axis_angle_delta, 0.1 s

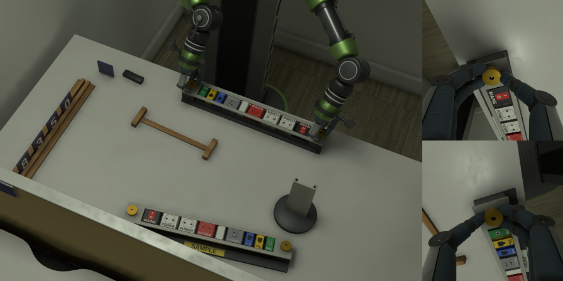R 286 -49 63, -2 1 -100, -95 32 2, 18, tips 0 -19 144, 12 17 146, -12 17 146. L 334 362 64, -1 1 -100, 87 -49 -1, 18, tips 0 19 144, 12 -17 146, -12 -17 146. Base. Camera 1397 302 1543, -53 -13 -84, -30 95 4

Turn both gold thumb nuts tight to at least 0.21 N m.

right position: 0.0 -0.1 0.1; rotation: -0.02 -0.01 -1.00 38.6; gripper: 0.4; thumb: 0.0 1.3 -0.5; index: 0.0 -0.8 -0.3; middle: 0.0 -0.9 -0.3
left position: 0.0 -0.1 0.0; rotation: -0.01 -0.01 -1.00 38.8; gripper: 0.3; thumb: 0.0 -1.3 -0.5; index: 0.0 0.8 -0.3; middle: 0.0 0.9 -0.3
base: 0.0 0.0 0.0
